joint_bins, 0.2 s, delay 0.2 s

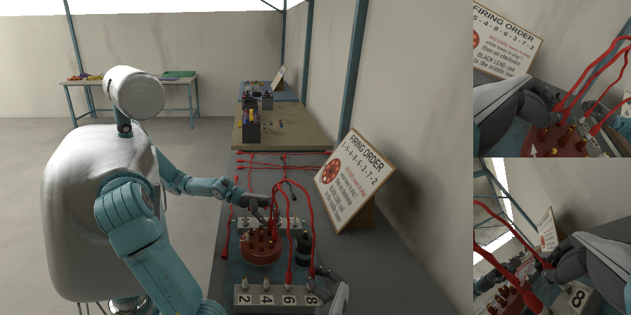R joints 30 26 18 61 106 -90 -8, 511 -305 104, -16 98 -8, 98 17 11, 12, tips 15 32 125, 21 59 125, 4 59 125. L joints 35 20 -53 111 17 -32 91, 475 -95 130, 2 -95 -32, -100 0 -8, 13, tips 15 -32 124, 21 -61 125, 4 -59 125. Torso joints 270. Base. Camera 155 -785 699, 27 87 -41, 95 -30 -2

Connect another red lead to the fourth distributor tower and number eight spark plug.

128 128 128 127 128 128 127 0 128 128 128 128 128 128 128 128 128 128 128 128 128 128 128 128 1 128 128 128 128 128 128 128 128 128 128 128 128 128
